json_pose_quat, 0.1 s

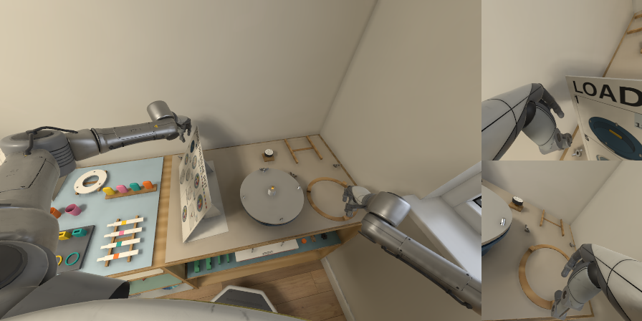R 527 -362 956, 0 0 -100, 100 -9 0, 17, tips 16 28 122, 18 74 123, 7 47 80, -11 43 71. L 761 377 1031, 1 8 -100, -99 13 1, 20, tips 14 -25 134, 16 -76 135, 7 -47 80, -11 -44 71. Base. Camera 133 11 1628, 65 9 -76, 14 -99 0
{"right": {"position": [0.527, -0.362, 0.956], "rotation": [0.001, 0.738, 0.674, -0.001], "gripper": 0.017, "thumb": [0.016, 0.028, 0.122], "index": [0.018, 0.074, 0.123], "middle": [0.007, 0.047, 0.080], "ring": [-0.011, 0.043, 0.071]}, "left": {"position": [0.761, 0.377, 1.031], "rotation": [0.029, -0.658, 0.752, 0.029], "gripper": 0.020, "thumb": [0.014, -0.025, 0.134], "index": [0.016, -0.076, 0.135], "middle": [0.007, -0.047, 0.080], "ring": [-0.011, -0.044, 0.071]}, "base": [0.000, 0.000, 0.000]}

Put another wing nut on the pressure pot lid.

{"right": {"gripper": 0.016, "middle": [0.007, 0.047, 0.079], "ring": [-0.011, 0.043, 0.070]}, "left": {"position": [0.762, 0.401, 0.981], "rotation": [0.035, -0.674, 0.737, 0.031], "thumb": [0.015, -0.026, 0.134], "middle": [0.006, -0.047, 0.080], "ring": [-0.011, -0.044, 0.072]}}
